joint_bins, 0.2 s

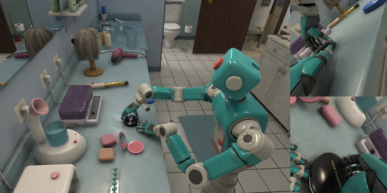R joints 56 43 -34 91 53 -75 13, 451 -188 834, 0 5 -100, 97 25 1, 63, tips 5 -7 81, 13 68 82, 1 65 82, -10 60 80, -18 58 72. L joints 48 4 -57 97 25 -62 35, 360 -131 803, 3 -37 -93, -79 56 -25, 20, tips 37 -69 49, 17 -95 64, 3 -102 66, -12 -96 64, -27 -81 56. Torso joints 255. Camera 452 565 1483, -7 -83 -56, -100 7 3

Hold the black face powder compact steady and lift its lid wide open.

133 125 127 122 132 121 127 196 127 127 128 128 128 128 128 128 128 128 128 128 128 128 128 133 127 121 130 116 117 127 84 128 128 128 128 128 128 128 129 129 128 128 128 128 128 128 128
